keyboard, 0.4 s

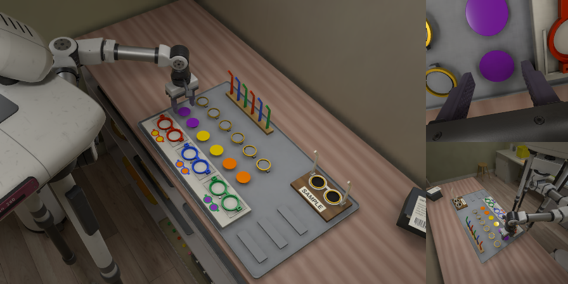R -120 1091 1101, 0 100 0, -83 0 -56, 60. Base. Camera 1134, -1 76 65, 100 1 0

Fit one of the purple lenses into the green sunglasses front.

> d1 f13 s1
